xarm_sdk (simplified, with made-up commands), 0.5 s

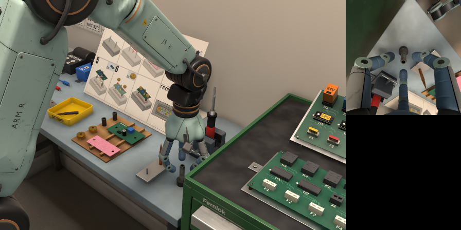R 404 48 67, 0 0 -100, -43 90 0, 40, tips 0 -28 147, 24 14 146, -24 14 147. Base. Camera -31 -481 641, 51 67 -54, 81 -59 3
arm.set_servo_cartesian([404.2, 48.2, 67.3, -180.0, -0.2, -154.7])
arm.set_gripper_position(239)
arm.move_thumb(0.0, -28.2, 146.9)
arm.move_index(24.4, 13.9, 146.4)
arm.move_middle(-23.9, 14.0, 146.5)
base.move(0.0, 0.0, 0.0)

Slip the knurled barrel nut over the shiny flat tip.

arm.set_servo_cartesian([404.3, 48.3, 17.5, -179.9, -0.1, -154.7])
arm.set_gripper_position(242)
arm.move_thumb(0.0, -28.9, 146.4)
arm.move_index(24.8, 14.0, 146.6)
arm.move_middle(-24.0, 14.2, 146.5)
